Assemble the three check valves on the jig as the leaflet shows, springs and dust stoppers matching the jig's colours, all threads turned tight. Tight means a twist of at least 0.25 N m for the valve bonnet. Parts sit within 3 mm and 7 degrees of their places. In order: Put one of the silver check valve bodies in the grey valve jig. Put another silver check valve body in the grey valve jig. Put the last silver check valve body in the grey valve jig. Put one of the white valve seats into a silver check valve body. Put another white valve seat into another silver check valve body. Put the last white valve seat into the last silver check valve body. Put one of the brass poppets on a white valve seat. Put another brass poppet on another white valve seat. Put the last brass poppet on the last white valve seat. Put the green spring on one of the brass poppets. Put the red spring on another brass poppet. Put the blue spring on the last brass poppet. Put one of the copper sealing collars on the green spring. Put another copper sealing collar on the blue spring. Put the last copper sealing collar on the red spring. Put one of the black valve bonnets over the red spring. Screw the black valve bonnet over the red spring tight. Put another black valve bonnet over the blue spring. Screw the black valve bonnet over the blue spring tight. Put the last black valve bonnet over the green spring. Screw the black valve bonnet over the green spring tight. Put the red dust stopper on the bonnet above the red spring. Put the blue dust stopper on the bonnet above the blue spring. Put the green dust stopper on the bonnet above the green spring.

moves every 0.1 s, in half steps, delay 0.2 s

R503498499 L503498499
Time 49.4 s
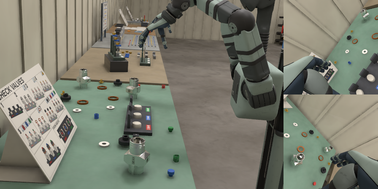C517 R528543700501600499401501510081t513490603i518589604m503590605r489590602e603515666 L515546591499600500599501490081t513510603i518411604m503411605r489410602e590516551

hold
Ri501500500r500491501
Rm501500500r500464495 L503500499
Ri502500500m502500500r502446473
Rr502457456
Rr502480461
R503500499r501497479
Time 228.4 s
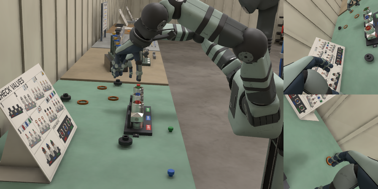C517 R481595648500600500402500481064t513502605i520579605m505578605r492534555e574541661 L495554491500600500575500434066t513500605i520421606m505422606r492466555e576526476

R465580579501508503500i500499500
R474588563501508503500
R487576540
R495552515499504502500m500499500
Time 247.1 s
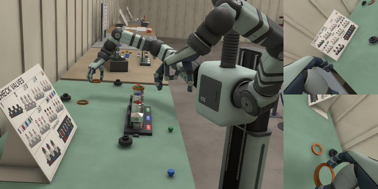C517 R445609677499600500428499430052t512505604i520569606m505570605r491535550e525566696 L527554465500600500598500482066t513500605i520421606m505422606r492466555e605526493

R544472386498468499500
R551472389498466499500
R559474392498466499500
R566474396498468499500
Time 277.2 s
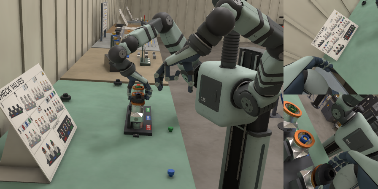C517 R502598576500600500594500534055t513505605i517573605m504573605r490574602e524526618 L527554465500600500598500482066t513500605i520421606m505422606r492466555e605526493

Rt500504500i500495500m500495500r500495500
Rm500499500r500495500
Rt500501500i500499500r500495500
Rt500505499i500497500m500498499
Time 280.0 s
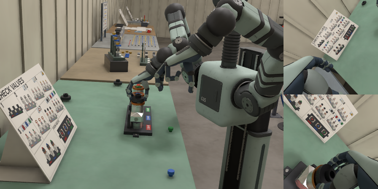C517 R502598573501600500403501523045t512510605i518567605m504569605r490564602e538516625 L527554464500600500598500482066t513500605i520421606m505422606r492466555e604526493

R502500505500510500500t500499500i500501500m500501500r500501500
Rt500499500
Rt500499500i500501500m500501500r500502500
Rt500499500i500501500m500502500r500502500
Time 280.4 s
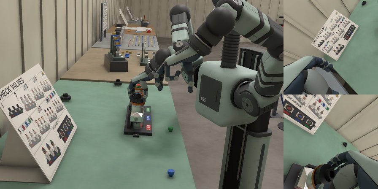C517 R502598574500600499413501549048t513508605i518568605m504570605r489564602e543517615 L527554465500600500598500482066t513500605i520421606m505422606r492466555e605526493

Rt500496500i500505500m500505500r500505500
R501500503i500505500m500504500r500508500
Rm500502500r500508500
Rt500499500
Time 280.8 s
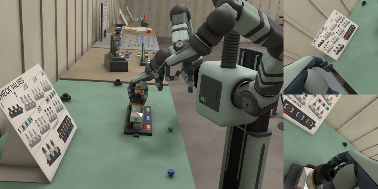C517 R502599574500600500413500549054t513506605i518571605m504573605r489568602e543517614 L527554465500600500598500482066t513500605i520421606m505422606r492466555e605526493

hold
hold
R499498502500454500500
R500498500500410500500e472490588
R503496503500396500500e449502611
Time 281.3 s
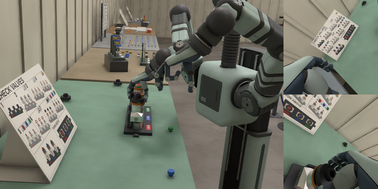C517 R502599574500600500413500549057t513504605i518574605m504574605r489575602e543517614 L527554465500600500598500482066t513500605i520421606m505422606r492466555e605526493

R505498504500396500500e425526620
R504500502500396500500
R502500501500394500500e432558623
R504500502500394500500
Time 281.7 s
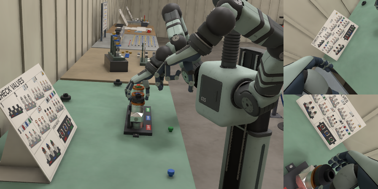C517 R503598574500600500402500478057t513504605i518574605m504574605r489575602e533518637 L527554465500600500598500482066t513500605i520421606m505422606r492466555e605526493

R505500504500394500500
R504500506500396500500
R502500505500396500500
R500500504500394500500
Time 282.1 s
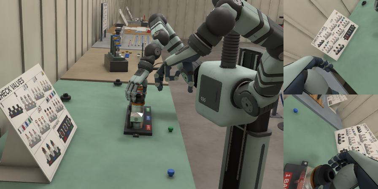C517 R503598574500600500448500415057t513504605i518574605m504574605r489575602e520531662 L527554465500600500598500482066t513500605i520421606m505422606r492466555e605526493

R500498504500394500500
R501498503500394500500
R503500503500394500500
R502500505500394500500
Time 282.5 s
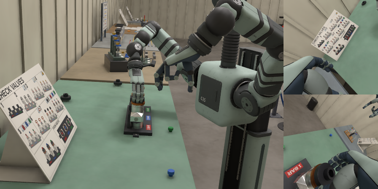C517 R503598575500600500525500403057t513504605i518574605m504574605r489575602e514539665 L527554465500600500598500482066t513500605i520421606m505422606r492466555e605526493

R500498504500394500500
R500498504500396500500
R500498504500396500500
R501498503499394502500
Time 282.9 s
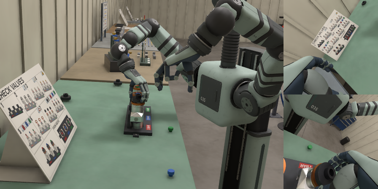C517 R503598575500600500587499451057t513504605i518574605m504574605r489575602e513534647 L527554465500600500598500482066t513500605i520421606m505422606r492466555e605526493

R501498503499402502500
R500498504502440501500
hold
R499500506500498500500
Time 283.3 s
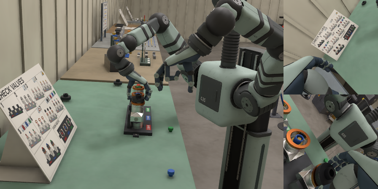C517 R502598575500600499596500526057t513504605i518574605m504574605r489575602e522526621 L527554465500600500598500482066t513500605i520421606m505422606r492466555e605526493

hold
Ri500499500m500499500r500499500
Rt500501500
R503500503t500506500i499497500m500498500
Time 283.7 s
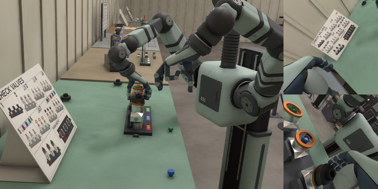C517 R502598576500600500594500535057t513504605i518574605m504574605r489575602e524526618 L527554465500600500598500482066t513500605i520421606m505422606r492466555e605526493

Rt500502500m500497500r500497500
Rt500504500i500495500m500495500r500495500
Rt500504500m500495500r500495500
R501500503i500495500m500498500r500495500
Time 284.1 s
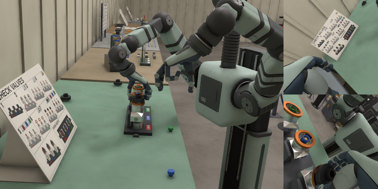C517 R502598576500600500594500535052t513507605i517571605m504572605r489573602e524526618 L527554465500600500598500482066t513500605i520421606m505422606r492466555e605526493

Rt500504500i500495500m500500499r500495500
Rt500502500i500499500m500498500r500495500
Rt500507499i500497499m500497499
Rt500511498i500494499m500495499
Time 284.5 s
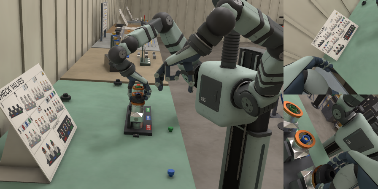C517 R502598576500600500594500535047t513509605i518568606m504570605r489567602e524526618 L527554465500600500598500482066t513500605i520421606m505422606r492466555e605526493

R501500503500506500500t500510499
R502500501497544501500t500511499i499492500m500494500r500498500
R502502501497584501500
R503504503500602500500
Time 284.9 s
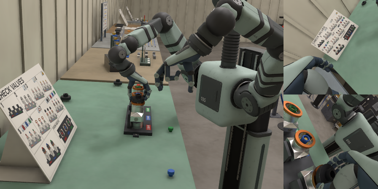C517 R502598576500600500594500533045t513511604i518568605m503569605r489565602e524526619 L527554465500600500598500482066t513500605i520421606m505422606r492466555e605526493

R501504503501606498500m500494499e464530615
R500504500500606500500
R502504496500606500500
R502504496500606500500
